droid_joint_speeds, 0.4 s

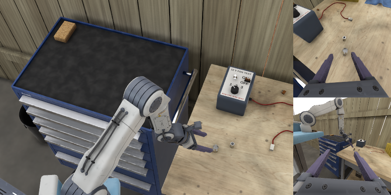R joints 16 57 99 61 98 23, 651 -75 239, -24 97 -7, 97 23 -4, 80. L joints 47 52 122 142 37 5, 675 473 67, 65 15 -75, 22 -98 0, 60. Torso joints 862. Camera 543 -215 1428, -6 56 -83, 100 -2 -9

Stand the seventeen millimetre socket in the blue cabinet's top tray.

[0.00, 0.00, 0.00, 0.00, 0.00, 0.00, 0.00, -0.09, 0.26, -0.27, 0.02, -0.02, 0.01, 0.25, 0.000]
